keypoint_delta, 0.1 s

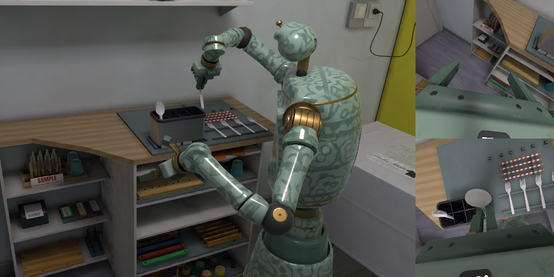R 6 528 1658, -21 89 40, 88 0 47, 8. L -123 689 1207, -64 57 51, 62 -1 78, 110. Base. Camera 782, 3 42 91, 100 -7 0

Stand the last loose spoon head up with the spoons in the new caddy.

R462506461493486525480487517 L500500500501500501500500501 B500500500
